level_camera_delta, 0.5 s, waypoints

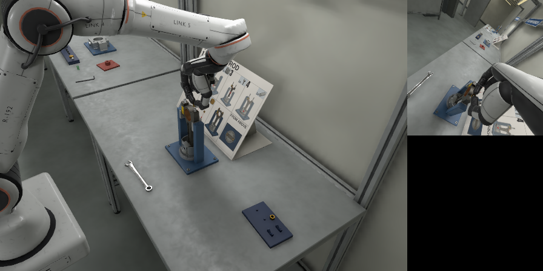R -23 543 847, 0 100 1, -53 0 85, 0, tips 24 51 154, 26 79 157, 9 63 91, -14 60 82, -31 58 74. Base. Camera 778, 0 62 79, 100 0 0

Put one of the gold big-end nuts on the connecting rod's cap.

R500510503t500503499i501496498m500499500r500500500l501500500
